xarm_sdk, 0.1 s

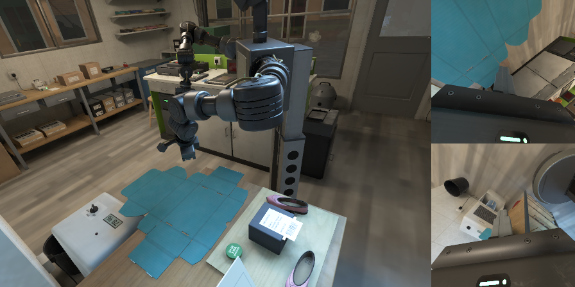R 454 -186 1018, 22 17 -96, -96 -15 -24, 0. L 411 337 1019, 7 -46 -88, 14 -87 47, 0. Base. Camera 316 1057 1500, -2 -86 -52, -99 7 -8
right.set_servo_cartesian([454.3, -185.9, 1018.4, -165.9, 7.7, -79.2])
right.set_gripper_position(0)
left.set_servo_cartesian([410.9, 337.4, 1019.4, 152.0, 0.1, 8.9])
left.set_gripper_position(0)
base.move(0.0, 0.0, 0.0)

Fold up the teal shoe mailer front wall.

right.set_servo_cartesian([454.2, -185.7, 1018.5, -165.9, 7.6, -79.2])
left.set_servo_cartesian([410.8, 338.4, 1019.6, 152.0, 0.1, 8.9])
base.move(0.0, 0.0, 6.7)
